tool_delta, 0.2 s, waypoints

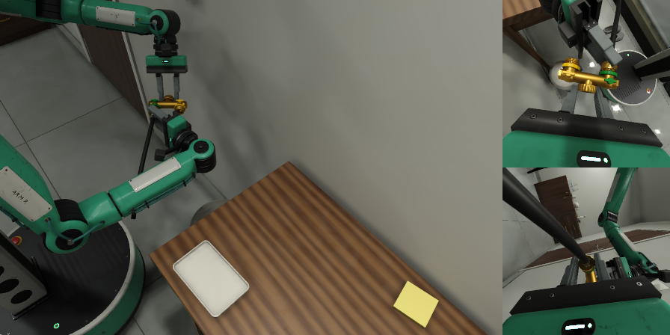R -281 767 806, -72 -7 69, 9 -100 -1, 30. L -246 767 877, -1 86 -52, -100 -3 -3, 33. Camera 891, 0 78 62, 100 0 0

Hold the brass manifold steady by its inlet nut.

R500500501500500500511 L500500499500500500485
